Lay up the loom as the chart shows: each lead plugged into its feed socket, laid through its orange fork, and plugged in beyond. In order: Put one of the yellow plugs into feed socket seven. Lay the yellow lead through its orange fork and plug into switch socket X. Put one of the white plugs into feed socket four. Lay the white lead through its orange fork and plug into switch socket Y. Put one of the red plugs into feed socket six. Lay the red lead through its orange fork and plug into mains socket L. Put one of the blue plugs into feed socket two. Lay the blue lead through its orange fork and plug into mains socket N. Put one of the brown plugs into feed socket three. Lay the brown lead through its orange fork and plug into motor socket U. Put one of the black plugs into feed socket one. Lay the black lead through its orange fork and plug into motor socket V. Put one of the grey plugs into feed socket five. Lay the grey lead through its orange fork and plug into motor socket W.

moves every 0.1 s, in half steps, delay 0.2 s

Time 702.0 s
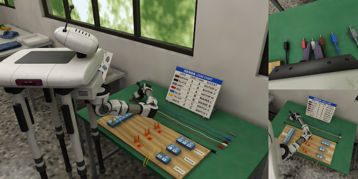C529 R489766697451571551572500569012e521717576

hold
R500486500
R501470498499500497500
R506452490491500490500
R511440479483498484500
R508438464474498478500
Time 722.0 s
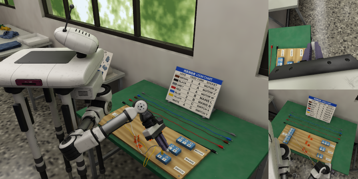C529 R533694458547581464439500420012e426680450

R504510562524500532500e557434498
R506508563524500532500e556432502
R504506562524500532500e552430506
R504508562524500532500e558450507
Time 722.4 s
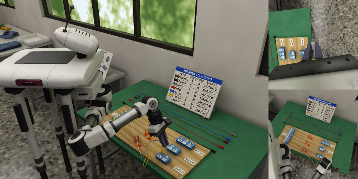C529 R534698471525595481439500420012e441666449

R504506562524500530500e559458509
R506506563524500530500e558460511
R506504563524500530500e562470513
R504504562524500532500e563492509
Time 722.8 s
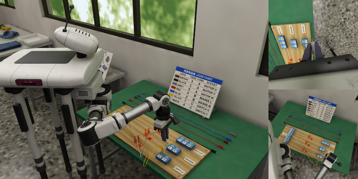C529 R535700483505600496440500420012e450659450

R504504562524500532500e566508508
R505506561524500532500e565510510
R506510559524500530500e560506512
R506518552523500527500e550496514
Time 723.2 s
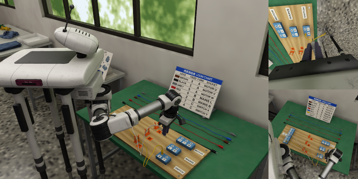C529 R536700496483598513440500420012e463655452

R506528544520500526500
R507540535518502525500
R507550529517502522500
R509562521516500520500
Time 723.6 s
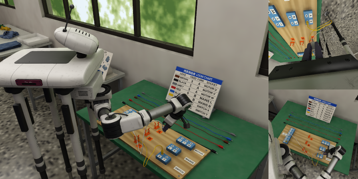C529 R537705508462588529440500420012e478659455

R508572512515500517500
R509584504514500514500
R510590498510500513500
R509592493507500509500
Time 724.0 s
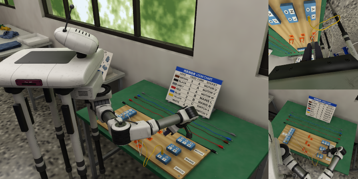C529 R539716512451579538439500421012e483667455

R508586490504500506500
R508576490503500503500
R508562490
R507544494
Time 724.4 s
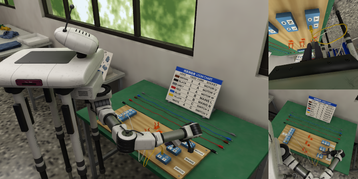C529 R541735511445572543439500421012e488679457

R503526497500500500500
R501512498
R501504498
hold
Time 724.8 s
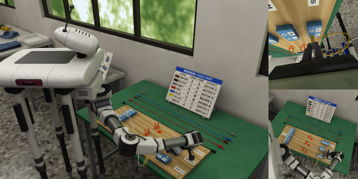C529 R542745510444571543439501421012e489685458

hold
hold
R500506500
R500516500
R499524497
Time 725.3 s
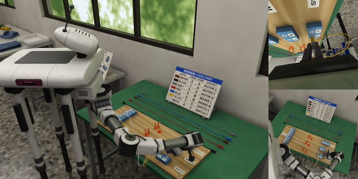C529 R542745509444571543439501421012e489685458

R499528497
R501528498
R500528500
R500526500
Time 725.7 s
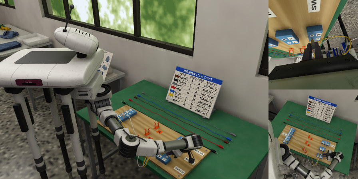C529 R542750509444571543439501421012e490687458

R500526500
R500524500
R500526500
hold
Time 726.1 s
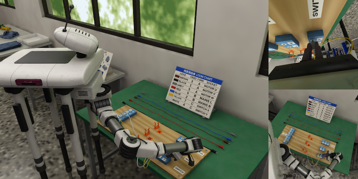C529 R542754509444570544439501421012e491690459

R497514501
R497508501
R497504501
R497500501
